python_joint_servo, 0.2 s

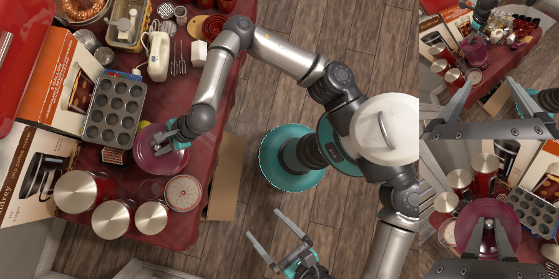R joints 107 59 -93 103 -111 76 56, 536 -274 265, 63 -11 -77, -17 -98 0, 22. L joints 78 43 -34 107 -71 90 -17, 382 52 368, 14 -74 -66, -99 -12 -7, 80. Torso joints 138. Camera 447 -111 1100, -7 -13 -99, -87 50 0
right.servo_j([1.875, 1.034, -1.623, 1.802, -1.933, 1.335, 0.975])
right.gripper.move(0.022)
left.servo_j([1.361, 0.755, -0.602, 1.876, -1.240, 1.566, -0.289])
left.gripper.move(0.080)
torso.move(0.138)

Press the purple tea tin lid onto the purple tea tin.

right.servo_j([1.873, 1.035, -1.623, 1.803, -1.935, 1.333, 0.976])
right.gripper.move(0.045)
